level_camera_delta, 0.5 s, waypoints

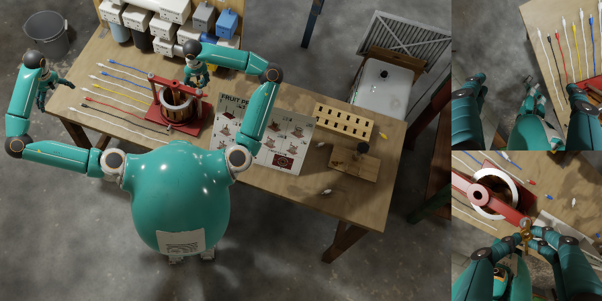R -76 1465 1016, 6 100 5, 96 -7 27, 8, tips 0 -15 144, 12 13 147, -12 6 145. L -635 1456 939, 0 100 1, 72 -1 70, 126, tips 0 75 145, 12 -74 147, -12 -74 147. Base. Camera 1771, 2 90 44, 100 -3 0

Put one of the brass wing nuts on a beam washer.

R500526502502500499492t500526486i500471484m500488495 L500500500 B500500500
